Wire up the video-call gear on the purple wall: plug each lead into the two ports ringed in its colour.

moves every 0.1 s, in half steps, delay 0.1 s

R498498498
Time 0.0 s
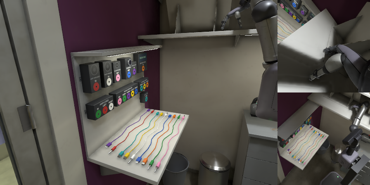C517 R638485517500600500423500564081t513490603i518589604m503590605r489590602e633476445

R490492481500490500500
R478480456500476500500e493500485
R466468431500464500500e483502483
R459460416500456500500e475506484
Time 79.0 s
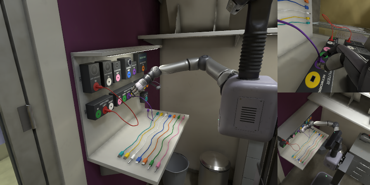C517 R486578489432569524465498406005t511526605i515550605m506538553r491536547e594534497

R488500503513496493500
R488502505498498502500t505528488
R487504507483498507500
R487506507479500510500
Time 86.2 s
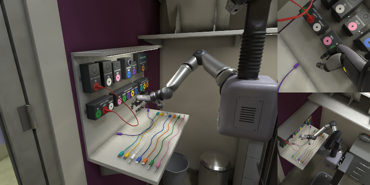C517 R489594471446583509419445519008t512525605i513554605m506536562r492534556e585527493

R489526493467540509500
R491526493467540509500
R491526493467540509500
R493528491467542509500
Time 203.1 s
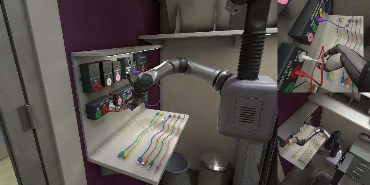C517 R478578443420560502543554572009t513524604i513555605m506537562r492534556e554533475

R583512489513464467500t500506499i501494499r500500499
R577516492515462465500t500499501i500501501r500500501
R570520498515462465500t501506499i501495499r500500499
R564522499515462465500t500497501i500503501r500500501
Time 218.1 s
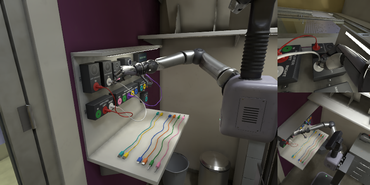C517 R467545446417556505458444429000t516528605i515541604m506538553r491537547e579525490

hold
R489504507
R502504498i503484491
R504504496t499518494i502490495m500499502r500499502
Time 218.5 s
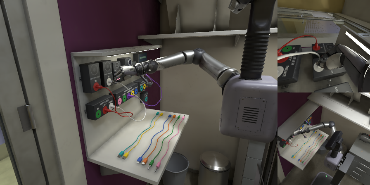C517 R467545446417556505458444429000t516528605i515541604m506538553r491537547e579525490

Rt498505498i499503499m500498506r500499504
Rt498495500i498511501m500500506r500497506
Rt498493500i494513500m500499507r500499505
Rt498492500i496512500r500499504
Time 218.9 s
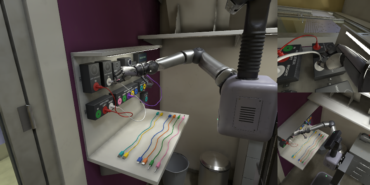C517 R468546447417556506457443430000t514529604i516546605m506537558r492535550e581523490

R500500496t499496500i498505500r500500503
Rt500499500i499501500
R506500497
R527498494i500499500
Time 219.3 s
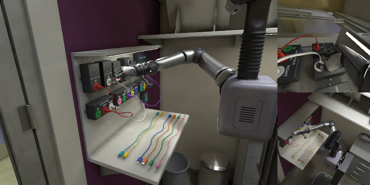C517 R468546446417555506457443430011t513523604i513556605m506536562r492534555e581523490

R553498494
R586506503
R609520515
R622542528t500506499i500495499
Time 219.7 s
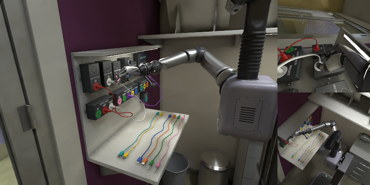C517 R474546446417555506457443430010t513523604i513556605m506536562r492534555e586522491

R623562539t500502500i500498500
R617580542t500507498i501493498m500500499
R609594543t500499500i500501500m500501500
R595606542502508496500
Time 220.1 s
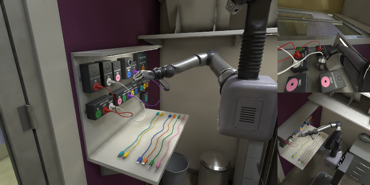C517 R492554452417555506457443430005t513527604i513552605m506536562r492534555e604530497

R583616541503516494500t500497501e590588502
R569624538505526490500e573572496
R559632537507534489500
R551636538509540485500
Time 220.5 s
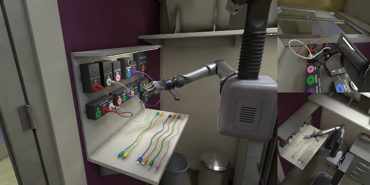C517 R506571459418556512452445432008t513525604i513554605m506537562r492534555e619544499

R547636542511544483500
R542632548516546481500
R541626556518546479500
R541616562522546478500
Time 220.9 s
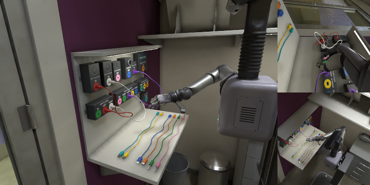C517 R514592467428561532434452442008t513525604i513554605m506537562r492534555e623550498

R542606568522544478500
R544592574524544478500
R545582582524544480500
R547570586524546480500
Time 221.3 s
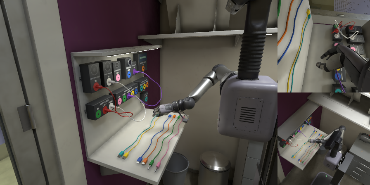C517 R521609478445563554417466455008t513525604i513554605m506537562r492534555e618549499

R546562592522546480500e473500506
R544552596518548481500e474504504
R542542602514550481500e480504502
R535532605509550483500
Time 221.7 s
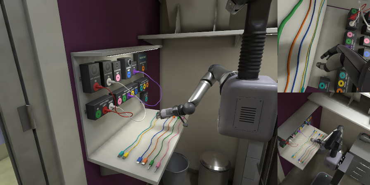C517 R528619492467561572406480474008t513525604i513554605m506537562r492534555e614549500

R527522609506552482500
R512506613501552484500
R496492614499552486500
R472474612497550486500
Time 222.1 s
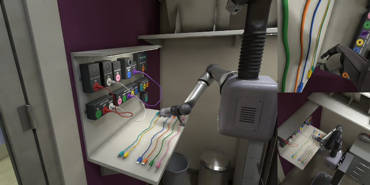C517 R534624509493560580401489499008t513525604i513554605m506537562r492534555e610548501

R451464602495548486500e420462495
R442468589495544488500e414470493
R444482573495536490500
R462496549495524494500
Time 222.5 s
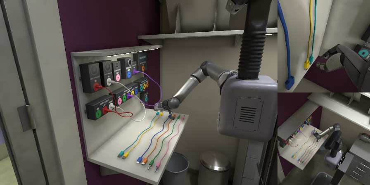C517 R529620526518561578403497525008t513525604i513554605m506537562r492534555e599543500

R478500526
hold
R498498500500502500500
hold
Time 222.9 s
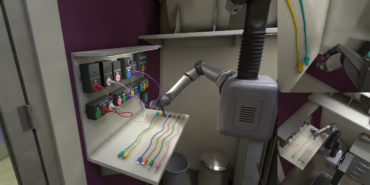C517 R525620532527562574406500535008t513525604i513554605m506537562r492534555e592542499

hold
R502526502502498500500
R505552506502496500500
R505568506
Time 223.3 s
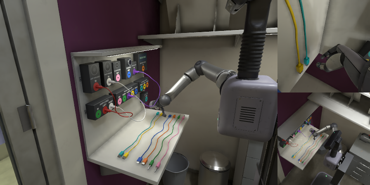C517 R525621533527561574406500535008t513525604i513554605m506537562r492534555e590543499

R504562504t500494500i500505500
R506542499t500493500i500507500
R510522495
R515510493t501496500
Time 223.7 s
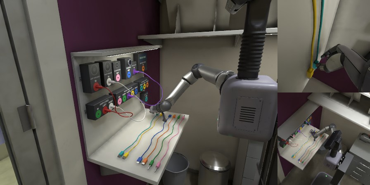C517 R525629534526561575406500533013t512521604i513557605m506537562r492534555e587547498

R515502493t500505500i500497500
R506496495
R500490498
R492486501t500503500i500497500
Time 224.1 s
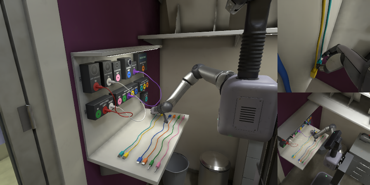C517 R527631533526561575406500533013t513522604i513558605m506537562r492534555e588547499

R490486503i500497500
R492498501
R496512500t500503499
R502516496t500501500
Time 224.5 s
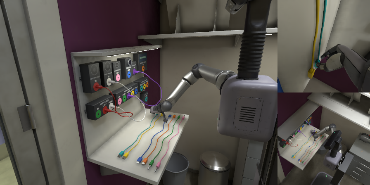C517 R526629533526561575406500533009t513525604i513555605m506537562r492534555e588546499

R506510495t500503500i500498500e508510503
R508504495t501506499i501494499m500500498r500500498
Rt500499500i500500501m499500500r500500501
Rr500500501
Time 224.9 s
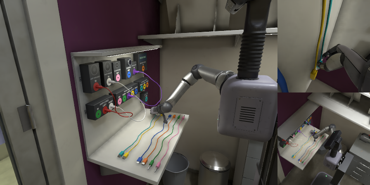C517 R527632533526561575406500533005t513528604i513552605m506537562r492534555e588548499

Rt500501501i500499501
Ri500495500
Rt500504500i500494500
Rt500505500i501493500
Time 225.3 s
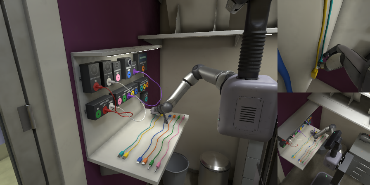C517 R527632533526561575406500533004t513528605i513551606m505537562r492534556e588548499

Rt500505500i501493500
Rt500505500i501493499
Rt500503499
Rt501509497i502489496m501500498r500500498
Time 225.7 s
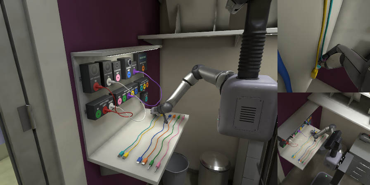C517 R527632533526561575406500533000t513531605i513547606m505537562r492534556e588548499

R500498498t501510497i502488496m501500497
R500490498t501511497i502487496r500500497
R500482498t501511496m500500497
R500466498t501509497i502490496r500500498
